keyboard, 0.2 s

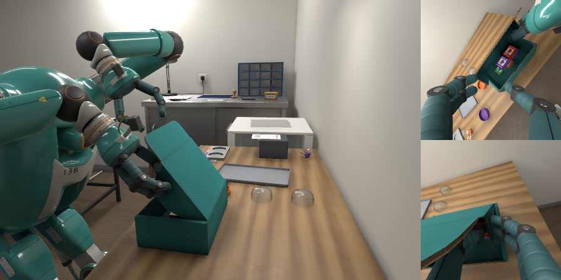R -99 227 545, 72 69 -8, -28 18 -94, 0, tips 0 -8 145, 12 6 146, -12 8 146. L -150 124 720, 62 75 -24, -77 52 -38, 46, tips 0 32 146, 12 -31 147, -12 -31 147. Base. Camera 363, 0 24 97, 100 2 0

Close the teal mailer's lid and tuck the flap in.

L> d4 r5 s12 i5 e6 l1
